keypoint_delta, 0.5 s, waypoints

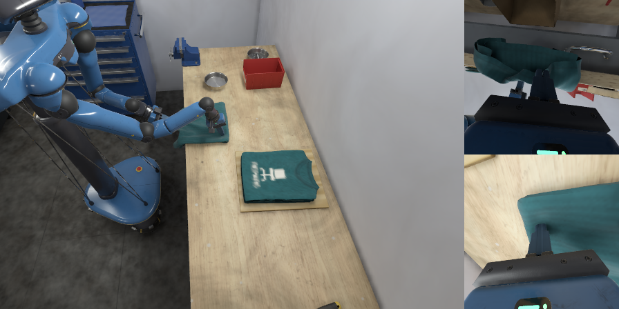R -25 1087 929, 33 94 4, -94 33 -10, 0. L -317 1110 1023, 86 50 -5, 6 0 100, 2. Base. Camera 1991, 2 81 58, 100 -3 0

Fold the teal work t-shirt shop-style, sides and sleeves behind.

R500501500501500500501500500 L494498499500499505500499496 B500500500
